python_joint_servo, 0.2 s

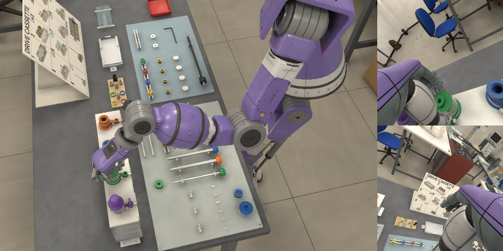R joints 120 24 -78 123 -100 102 -84, 355 3 480, 0 0 -100, 100 0 0, 96, tips 15 -12 123, 21 106 124, 4 106 125, -13 107 122. L joints 23 23 16 97 5 -82 20, 461 443 160, -1 1 -100, -81 -58 0, 33, tips 16 -22 124, 24 -70 125, 6 -70 125, -10 -43 55. Torso joints 532. Base. Camera 191 944 1141, 6 -57 -82, -99 -11 0
right.servo_j([2.087, 0.427, -1.359, 2.149, -1.744, 1.786, -1.467])
right.gripper.move(0.096)
right.move_thumb(0.015, -0.012, 0.123)
right.move_index(0.021, 0.106, 0.124)
right.move_middle(0.004, 0.106, 0.125)
right.move_ring(-0.013, 0.107, 0.122)
left.servo_j([0.405, 0.399, 0.278, 1.692, 0.091, -1.429, 0.349])
left.gripper.move(0.033)
left.move_thumb(0.016, -0.022, 0.124)
left.move_index(0.024, -0.070, 0.125)
left.move_middle(0.006, -0.070, 0.125)
left.move_ring(-0.010, -0.043, 0.055)
torso.move(0.532)
base.move(0.000, 0.000, 0.000)

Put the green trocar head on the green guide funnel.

right.servo_j([2.087, 0.427, -1.359, 2.148, -1.744, 1.786, -1.468])
left.servo_j([0.360, 0.554, 0.293, 1.610, 0.565, -1.312, -0.123])
left.gripper.move(0.018)
left.move_thumb(0.017, -0.044, 0.119)
left.move_index(0.023, -0.060, 0.123)
left.move_middle(0.006, -0.060, 0.122)
